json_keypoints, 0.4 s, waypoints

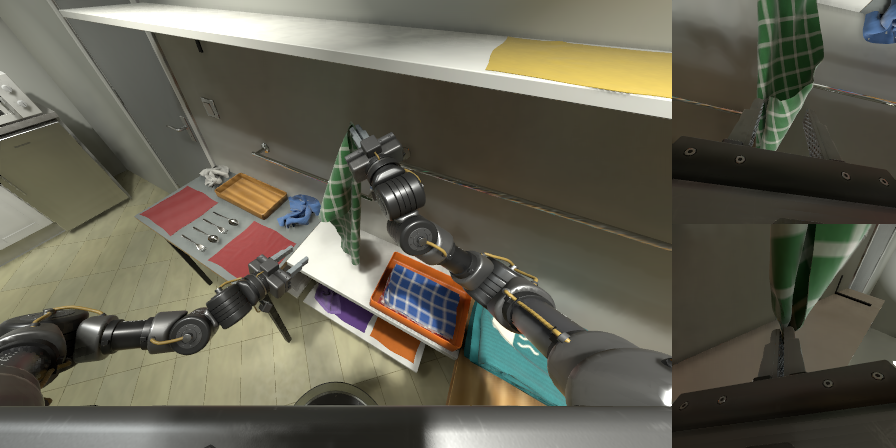R 639 -49 583, 93 34 14, -27 89 -37, 3. L 481 112 298, 77 -60 -21, 62 79 1, 50. Base. Head 0 49. Camera 128 0 838, 66 0 -75, 0 -100 0
{"right": {"points": [527.0, -89.0, 566.9, 642.0, -59.2, 587.6, 635.7, -38.3, 578.9]}, "left": {"points": [388.6, 184.6, 322.5, 502.6, 139.8, 297.9, 459.7, 84.9, 297.5]}, "base": [0.0, 0.0, 0.000], "head": [0.000, 0.852]}

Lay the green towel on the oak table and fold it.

{"right": {"points": [526.8, -89.3, 567.1, 642.0, -60.2, 588.2, 635.3, -37.8, 578.9]}, "left": {"points": [388.6, 184.6, 322.6, 502.6, 139.7, 298.0, 459.6, 84.9, 297.5]}}
